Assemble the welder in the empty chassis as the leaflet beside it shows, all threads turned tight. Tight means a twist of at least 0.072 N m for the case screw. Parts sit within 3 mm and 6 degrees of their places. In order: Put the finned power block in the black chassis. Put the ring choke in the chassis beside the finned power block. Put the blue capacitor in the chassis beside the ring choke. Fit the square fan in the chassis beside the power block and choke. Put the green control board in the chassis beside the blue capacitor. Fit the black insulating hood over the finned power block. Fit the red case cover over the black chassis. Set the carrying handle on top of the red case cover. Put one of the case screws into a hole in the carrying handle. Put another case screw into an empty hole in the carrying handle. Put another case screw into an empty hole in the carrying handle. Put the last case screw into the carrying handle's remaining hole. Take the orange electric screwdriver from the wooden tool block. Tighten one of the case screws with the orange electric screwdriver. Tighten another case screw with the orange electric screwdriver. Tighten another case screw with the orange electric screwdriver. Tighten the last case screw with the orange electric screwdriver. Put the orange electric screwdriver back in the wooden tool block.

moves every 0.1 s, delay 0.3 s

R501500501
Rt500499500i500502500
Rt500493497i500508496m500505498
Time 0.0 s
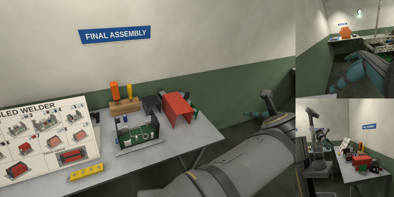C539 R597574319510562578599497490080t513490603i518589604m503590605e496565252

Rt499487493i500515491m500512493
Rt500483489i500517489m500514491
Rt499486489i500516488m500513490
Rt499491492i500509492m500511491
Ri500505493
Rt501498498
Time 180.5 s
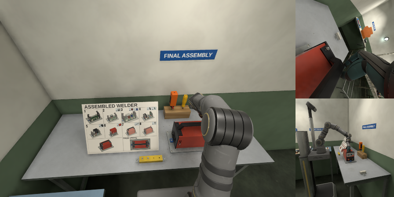C540 R588641351502594466600500506003t513527604i513549606m505537561e546559295

Rt500499500
hold
hold
hold
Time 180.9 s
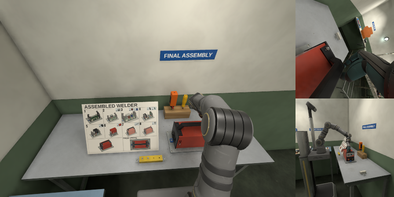C540 R588641351502594466600500506008t513525604i513554606m505537562e546559295

R500494499
R499488498t500499500i500501500
R492485495
R483485491
R470486484500498500500
R458487479500495500500
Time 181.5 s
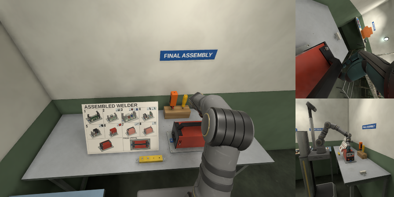C540 R588640351502594466600500506009t512524604i513555606m505537562e546559294

R447492476500489500500
R439499476499484500500
R436507478499480500500
R435514481499478501500
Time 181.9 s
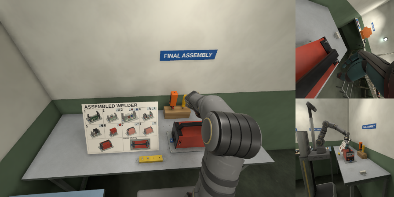C540 R578635346503594467600500508010t512523604i513555606m505537562e542555287

R436519484499477501500
R437523486499477501500
R439525487500478500500
R441527489500479500500
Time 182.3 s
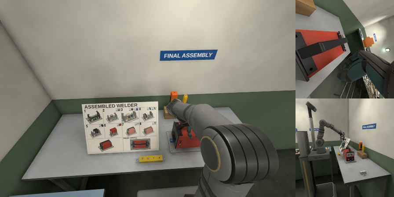C540 R557636338511594468595499530010t512523604i513555606m505537562e537551276

R441528490500478501500
R440530490499479501500
R440531491499482501500e484511530
R442532492500487500500
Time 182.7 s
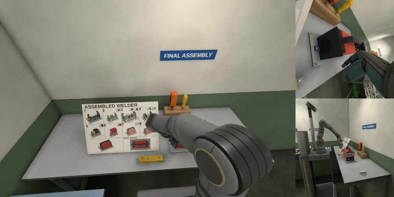C540 R535645334520594472583499555010t512523604i513555606m505537562e534551275

R449530493500492501500
R458526495
R471521496
R483516498
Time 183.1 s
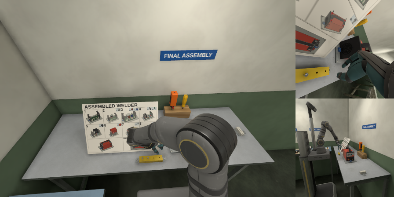C540 R514656330526594477569499573010t512523604i513555606m505537562e528555285

R493510500
R498504500
hold
hold
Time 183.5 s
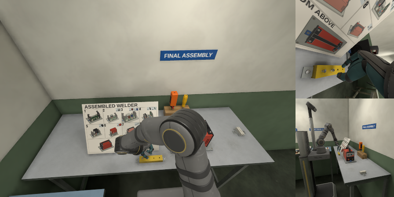C540 R502664329526594477566500575010t512523604i513555606m505537562e521561294

hold
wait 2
R501504501
R502508501
R502510502
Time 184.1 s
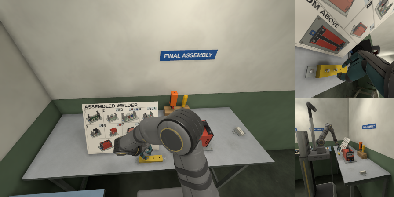C540 R501665329526594477566500575010t512523604i513555606m505537562e520561295

R501510501
R501509501
R501508501
hold
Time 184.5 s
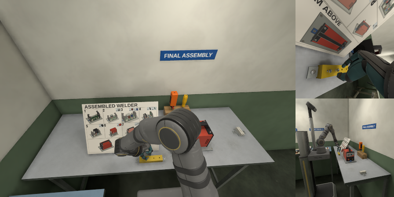C540 R501668329526594477566500575010t512523604i513555606m505537562e520562296

R501502500
hold
Rt500503500i500497500
Rt500505500i500494500
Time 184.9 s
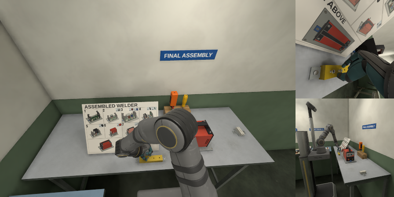C540 R501670329526594477566500575010t512523604i513555606m505537562e518564298

hold
Rt500504500i500495500
Rt500501500i500497499
Rt500501500m500500499
Ri500498500m499500500
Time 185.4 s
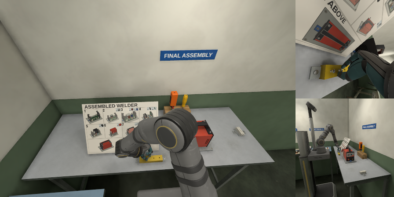C540 R501670329526594477566500575004t512527604i513551606m505537562e518564298

hold
Ri500498500m500500499
Rt500502499i500497499
hold
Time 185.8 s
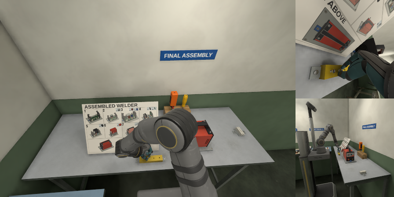C540 R501670329526594477566500575002t512528605i513548605m505537562e518564298

hold
hold
R500497500
R500494500
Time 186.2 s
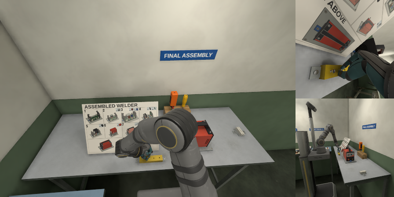C540 R501670329526594477566500575001t512528604i513547605m505537561e518564298

R501492500
R502492501
R503490502
R505488504
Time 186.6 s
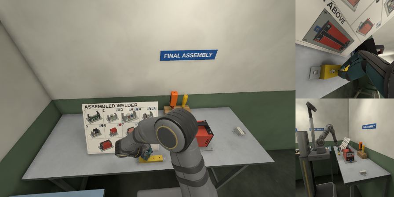C540 R501669329526594478566500575001t512528604i513547605m505537561e519563297

R511483508
R518479514
R525472521
R531467527
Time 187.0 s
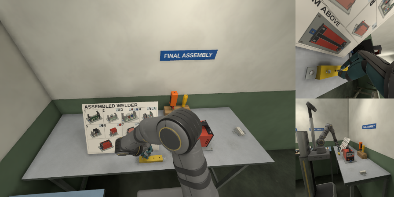C540 R502666329526594477566500575001t512528604i513547605m505537561e520562295

R534463531
R535462534
R536463536
R538466538500500499500
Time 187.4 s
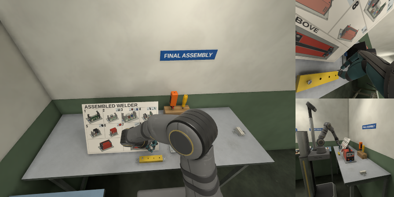C540 R509657336525594477566500575001t512528604i513547605m505537561e526557290

R541471539
R543476539
R543482537
R542487534
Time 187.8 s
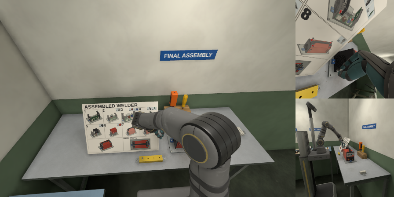C540 R522644348525594477566500575001t512528604i513547605m505537561e531554285

R536492528
R528496521
R518502513
R509505506
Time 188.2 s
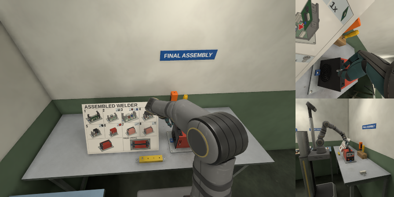C540 R536637361526594477566500575001t512528604i513547605m505537561e535554287

R504506503
hold
hold
hold
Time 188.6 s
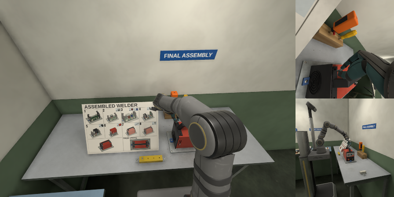C540 R544637367526594477566500575001t512528604i513547605m505537561e536556289

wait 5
R501501501501500500500
R501502501
R501502501501500500500
R501501501
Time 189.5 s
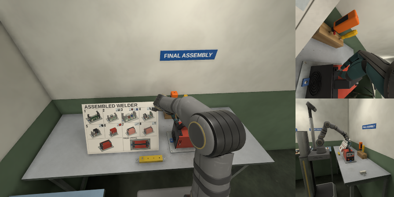C540 R544638367526594477566500575001t512528604i513547605m505537561e536556290

hold
hold
hold
R501501500501500499500
R501502501502500498500
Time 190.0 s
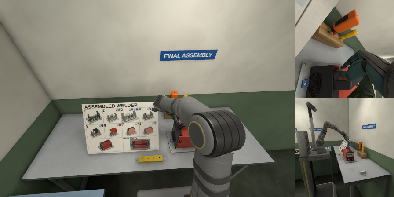C540 R545638367526594478566499575001t512528604i513547605m505537561e536556290

hold
hold
R500500500501500500500
hold
hold
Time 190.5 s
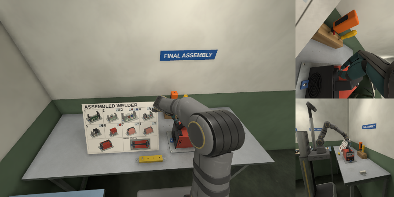C540 R545639368528594480566496575001t512528604i513547605m505537561e536556290

hold
R500501500
R500502500500500499500
hold
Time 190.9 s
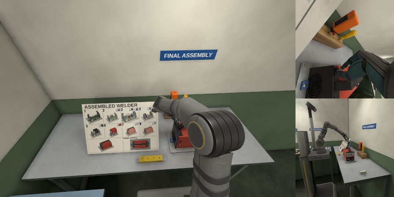C540 R545639368528594481566496575001t512528604i513547605m505537561e536556290

R500502500
hold
R501501500
hold
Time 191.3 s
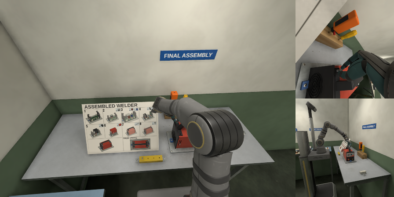C540 R544640367529594481566495575001t512528604i513547605m505537561e536556290

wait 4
R500501500
R500502500
R500503500
R500503500
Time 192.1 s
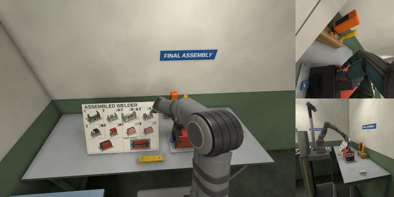C540 R545640367529594481566495575001t512528604i513547605m505537561e536556291

hold
hold
R501500500
hold
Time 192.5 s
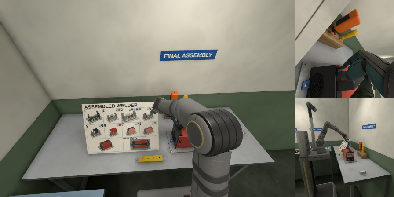C540 R544641367529594481566495575001t512528604i513547605m505537561e536556291

hold
hold
hold
Rt500501500i500499500
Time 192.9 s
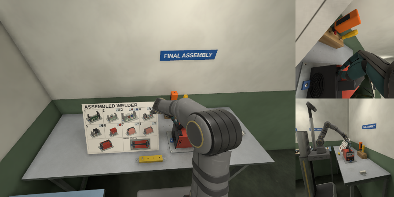C540 R544641367529594481566495575001t512528604i513547605m505537561e536556291

Rt499500500i500499500
Rt500499500i500501500
Rt500498500i500502500
Rt501497500i500503500
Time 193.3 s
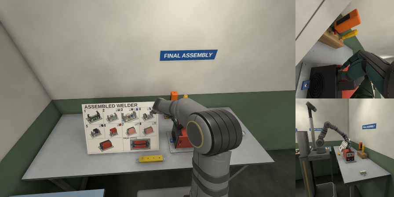C540 R544641367529594481566495575001t512528604i513547606m505537561e536556291

Rt500497500i499503500
Ri499506500m500500501
Rt500499500
hold
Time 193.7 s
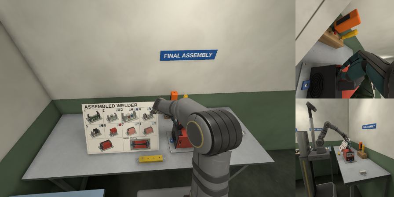C540 R544641367529594481566495575004t512526604i513549606m505537561e536556291

hold
hold
hold
R500495500t500499500i500501500
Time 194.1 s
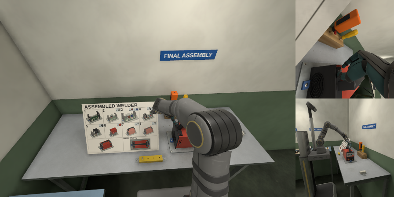C540 R544641367529594481566495575008t512524604i513555606m505537562e536556291

R499490499
R494488496
R486490491
R474493483
R464496475
R457502468499501501500
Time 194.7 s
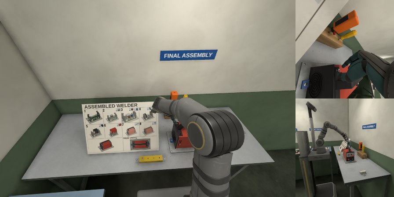C540 R544639367529594481566495575009t512524604i513555606m505537562e536556290

R453510463499503501500
R452519461498507501500
R453526460498509501500e488506513
R455531462498511501500
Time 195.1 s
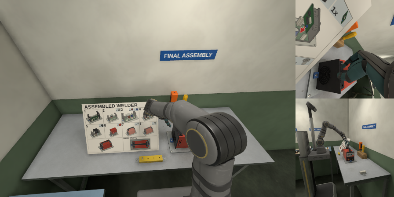C540 R532637359528594481566495575010t512524604i513555606m505537562e533554285

R457534464498511502500
R457536465498511502500
R457535467498511502500
R460532471499509502500
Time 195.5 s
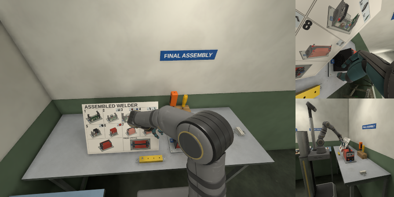C540 R516644348526594477573497568010t512524604i513555606m505537562e530554292

R466527476499507501500
R477522483
R486517490
R494510496
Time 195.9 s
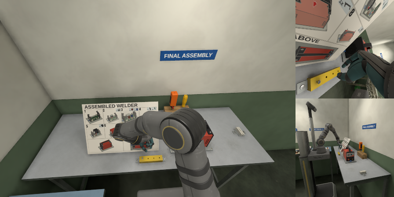C540 R501656336521594472581499558010t512524604i513555606m505537562e522560300

R498504499500500501500
hold
hold
hold
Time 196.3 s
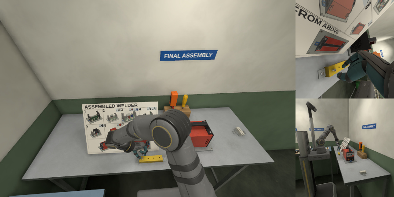C540 R494663331520594471583500556010t512524604i513555606m505537562e517565303

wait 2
R501504501
R502508502
R502511502
R502510501
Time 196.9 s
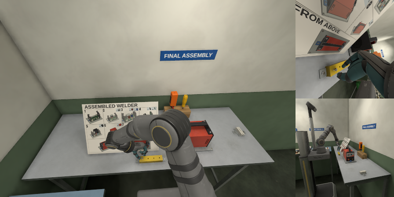C540 R494663331519594471583500556010t512524604i513555606m505537562e517565303

R501509500
R501508500
hold
hold
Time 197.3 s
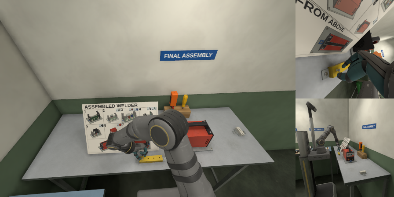C540 R494667332519594471583500556010t512524604i513555606m505537562e516566305

hold
Rt500502500i500496500
Rt501504500i501494500
Ri501494500
Rt500504500
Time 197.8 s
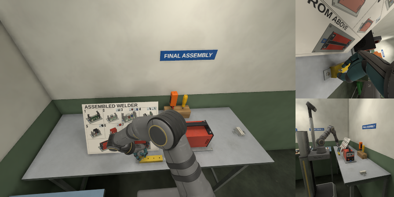C540 R494669332519594471583500556010t512524604i513555606m505537562e515567305

Rt500504500
Rt499500500i500498499
Rt500499500i500498499
Rt500500499i500497500m500500499
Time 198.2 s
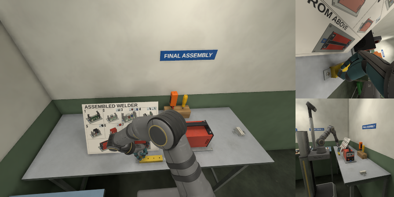C540 R494669332519594471583500556003t513527604i514549606m505537562e515567305

Rt500501500i500498500
hold
hold
hold
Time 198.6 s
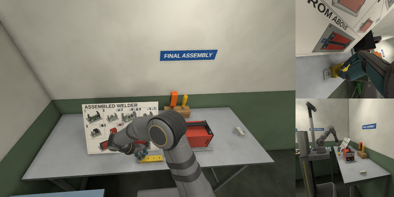C540 R494669332519594471583500556002t512528604i514548605m505537562e515567305

R501497501
R501495501
R501492500
R501491500
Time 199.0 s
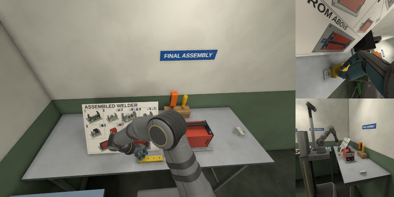C540 R494669332519594471583500556001t512528605i513547605m505537561e515567305

R501486500500501500500
R503481501500502500500
R510472501500505500500
R520464500500509500500
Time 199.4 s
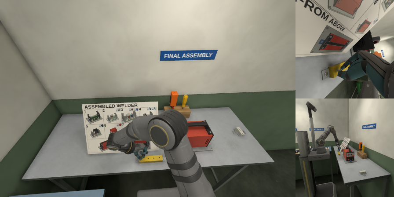C540 R494667332519594471583500556001t512528605i513547605m505537561e516566304

R530457499500514500500
R539455497500519500500
R546456498500521500500
R551459500500522500500
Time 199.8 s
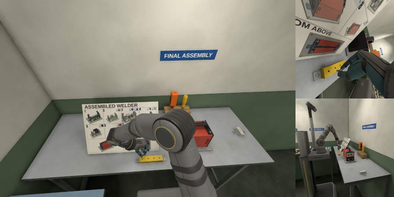C540 R497658332517594471586500551001t512528605i513547605m505537561e520561300

R555465506500523499500
R557471512499523499500
R558479520499523499500
R557485528500522500500
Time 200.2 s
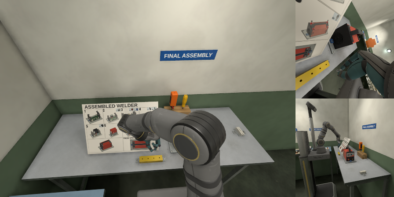C540 R512642331509594468596500529001t512528605i513547605m505537561e529553290

R552492534500521500500
R546498537500519499500e513513530
R536502535500514499500
R527505530500510499500
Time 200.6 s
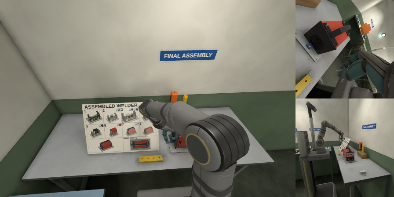C540 R531634337500594466600500501001t512528605i513547605m505537561e534552287

R516507520
R509509511
R503507504
R501504501501500500500
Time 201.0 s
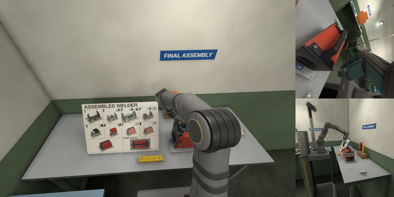C540 R543635344494594466598500483001t512528605i513547605m505537561e537558294

hold
hold
hold
hold
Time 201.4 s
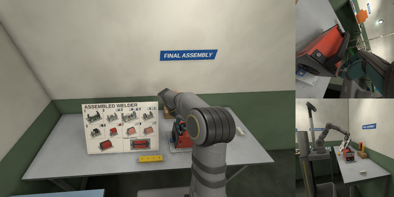C540 R546638348493594466598500480001t512528605i513547605m505537561e538560297

hold
hold
hold
R501501501
R502502502499500501500
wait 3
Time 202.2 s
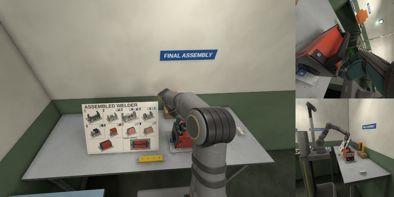C540 R546638349493594467598500480001t512528605i513547605m505537561e538560297

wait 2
R501501500501499500500
R501503499
R501504499
R500503500
hold
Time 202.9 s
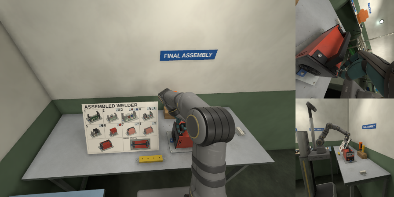C540 R546638349493594466598500480001t512528605i513547605m505537561e538560298

hold
hold
R501500500
hold
